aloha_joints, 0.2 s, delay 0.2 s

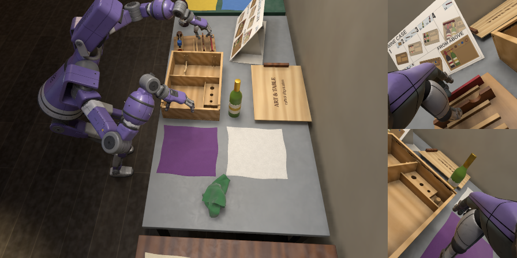R joints 93 62 -28 119 65 -99 39, 515 -290 151, 0 0 -100, 100 0 0, 96, tips 15 -12 123, 21 106 124, 4 106 125, -13 107 122. L joints 115 51 -69 80 64 -62 26, 697 291 81, 12 -1 -99, -99 7 -12, 48, tips 15 -24 125, 24 -102 125, 6 -70 125, -10 -40 66. Torso joints 290. Base. Camera 541 -1133 1202, 2 56 -83, 99 -10 -4
[2.006, 0.885, -1.203, 1.388, 1.109, -1.074, 0.449, 0.50, 0.015, -0.024, 0.125, 0.024, -0.102, 0.125, 0.006, -0.070, 0.125, -0.010, -0.040, 0.066, 1.627, 1.087, -0.486, 2.072, 1.140, -1.721, 0.672, 1.00, 0.015, -0.012, 0.123, 0.021, 0.106, 0.124, 0.004, 0.106, 0.125, -0.013, 0.107, 0.122, 0.290, 0.000, 0.000, 0.000]

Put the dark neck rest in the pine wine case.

[2.007, 0.890, -1.236, 1.390, 1.111, -1.045, 0.462, 0.42, 0.014, -0.025, 0.125, 0.024, -0.101, 0.125, 0.006, -0.067, 0.125, -0.010, -0.040, 0.065, 1.620, 1.089, -0.488, 2.073, 1.137, -1.715, 0.673, 1.00, 0.015, -0.012, 0.123, 0.021, 0.106, 0.124, 0.004, 0.106, 0.125, -0.013, 0.107, 0.122, 0.292, 0.000, 0.000, 0.000]
